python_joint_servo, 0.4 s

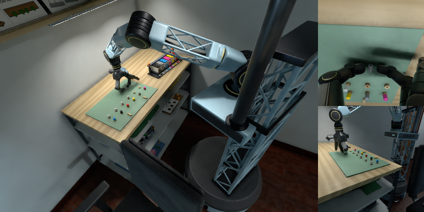R joints -48 63 -40 77 41 63 70, 746 336 838, -13 -5 -99, 36 -93 0, 27, tips 0 -26 158, 30 125 157, 0 24 160, -30 125 157. Torso joints 516. Base. Camera -237 684 1606, 60 -38 -70, -61 -79 -9
arm.servo_j([-0.846, 1.105, -0.695, 1.350, 0.712, 1.096, 1.219])
arm.gripper.move(0.027)
arm.move_thumb(0.000, -0.026, 0.158)
arm.move_index(0.030, 0.125, 0.157)
arm.move_middle(0.000, 0.024, 0.160)
arm.move_ring(-0.030, 0.125, 0.157)
torso.move(0.516)
base.move(0.000, 0.000, 0.000)

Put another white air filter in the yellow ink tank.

arm.servo_j([-0.843, 1.115, -0.688, 1.348, 0.716, 1.086, 1.219])
arm.gripper.move(0.028)
arm.move_thumb(0.000, -0.027, 0.158)
arm.move_index(0.030, 0.124, 0.157)
arm.move_middle(0.000, 0.024, 0.161)
